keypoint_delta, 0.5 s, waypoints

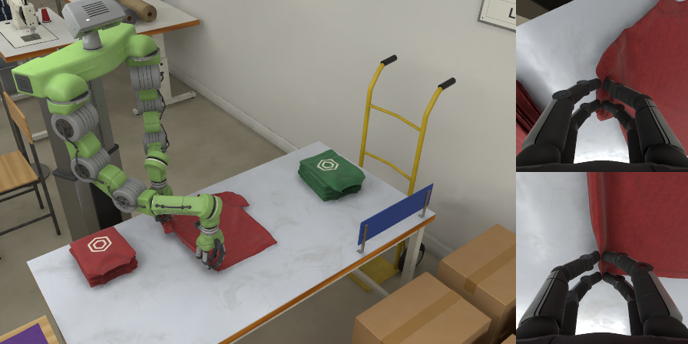R -174 1286 1296, -2 100 -2, 76 3 65, 0, tips 18 -8 147, 18 8 146, -18 8 146, -18 -7 147. L -379 1258 1520, -2 100 -1, 96 3 29, 0, tips 19 7 147, 18 -8 148, -18 -7 147, -18 8 146. Base. Camera 1322, 0 57 82, 100 1 0

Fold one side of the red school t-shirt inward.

R518484513486498490493501494t500533478i500457467m500458469r500544465 L535466524491501500487498487t500467478i500546464m500544465r500458468 B500500500
